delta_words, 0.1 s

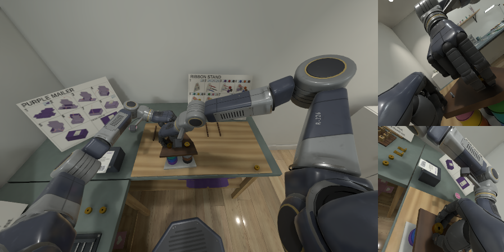R -87 478 326, 1 100 1, -95 0 32, 16, tips 15 31 124, 24 64 125, 6 62 124, -10 41 58, -22 41 53. L -63 486 424, 58 81 -7, -81 58 9, 0, tips 21 -44 80, 18 -47 124, 6 -44 75, -10 -40 66, -23 -38 59. Base. Camera 642, 0 73 68, 100 0 0

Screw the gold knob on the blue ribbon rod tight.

R left 2 down 1 cw 14 close 15t502510497i499493498m500496498r500501499l500501499 L down 13 near 1 tipleft 1t500500500i501510496m500500500r500500500l500500500 B500500500
